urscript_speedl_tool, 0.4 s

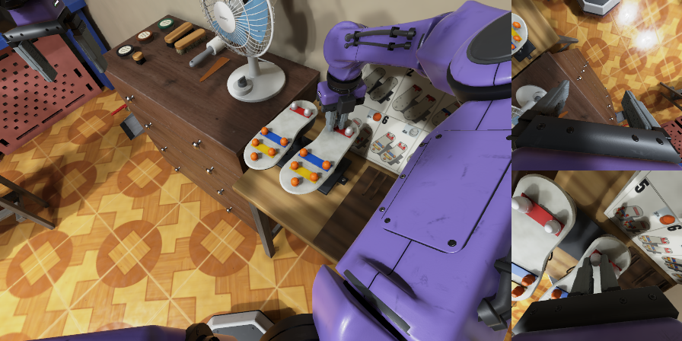R 138 511 468, 0 100 0, 99 0 17, 17. L -383 264 441, 0 100 0, -100 0 -10, 94. Base. Camera 681, -10 83 55, 99 13 0

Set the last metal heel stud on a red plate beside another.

speedl(in_tool([0.007, -0.016, 0.001, -0.01, 0.01, 2.02]), a=5) # right
rq_move(255) # right
speedl(in_tool([0.000, 0.000, 0.000, 0.00, 0.00, 0.00]), a=5) # left
rq_move(0) # left
set_base([0.000, 0.000, 0.000])
